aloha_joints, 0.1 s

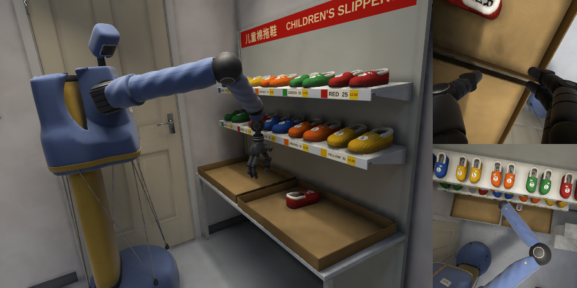R joints 102 37 -127 97 -62 5 -55, 783 -288 181, 0 -3 -100, -92 -39 2, 87, tips 0 -56 177, 15 54 178, -15 54 178. Torso joints 667. Base. Camera 171 -1548 729, 27 93 -26, 95 -31 -9
[1.786, 0.653, -2.210, 1.700, -1.077, 0.089, -0.955, 0.57, 0.000, -0.056, 0.177, 0.015, 0.054, 0.178, -0.015, 0.054, 0.178, 0.667, 0.000, 0.000, 0.000]

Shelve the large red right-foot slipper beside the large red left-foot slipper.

[1.745, 0.666, -2.180, 1.693, -1.105, -0.003, -1.125, 0.57, 0.000, -0.055, 0.177, 0.015, 0.054, 0.178, -0.015, 0.054, 0.178, 0.667, 0.000, 0.000, 0.000]
